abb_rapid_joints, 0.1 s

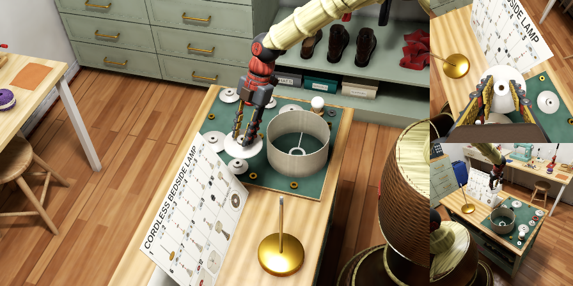R joints 9 5 42 88 37 42 -96, 623 13 273, 22 36 -91, 86 -50 1, 35. Torso joints 310. Base. Camera 385 994 1383, 21 -63 -75, -97 -21 -9
MoveAbsJ [9.5,4.6,42.3,87.5,36.5,41.6,-96.3], vmax, fine, tool0;
g_MoveTo 34.8;
Set_torso [309.8];
Set_base [0.0,0.0,0.0];

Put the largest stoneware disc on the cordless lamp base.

MoveAbsJ [4.3,1.2,40.6,89.2,34.6,46.0,-95.9], vmax, fine, tool0;
g_MoveTo 23.6;
